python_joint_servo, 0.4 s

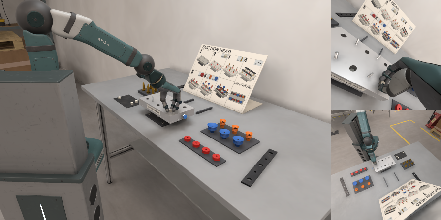R joints 63 -8 132 19 0, 263 -364 90, 0 0 -100, 46 -89 0, 8, tips 15 34 124, 24 57 125, 7 57 125. Torso joints 480. Base. Camera -639 -385 511, 90 4 -43, 4 -100 -1
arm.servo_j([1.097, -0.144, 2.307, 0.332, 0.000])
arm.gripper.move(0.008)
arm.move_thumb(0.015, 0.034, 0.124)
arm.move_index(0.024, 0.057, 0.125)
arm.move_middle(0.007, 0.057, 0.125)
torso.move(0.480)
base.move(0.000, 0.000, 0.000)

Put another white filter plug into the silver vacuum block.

arm.servo_j([1.098, -0.143, 2.308, 0.330, -0.001])
arm.gripper.move(0.019)
arm.move_thumb(0.015, 0.028, 0.124)
arm.move_index(0.025, 0.064, 0.125)
arm.move_middle(0.007, 0.065, 0.125)
